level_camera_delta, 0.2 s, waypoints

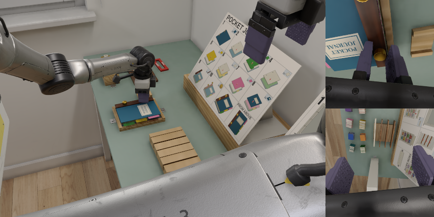R 185 225 454, -6 99 12, 82 -2 57, 94. L -76 716 970, 0 100 0, 5 0 100, 24. Base. Camera 768, 0 62 78, 100 0 0

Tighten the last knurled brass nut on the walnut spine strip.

R500499500 L501499500500501500476 B500500500
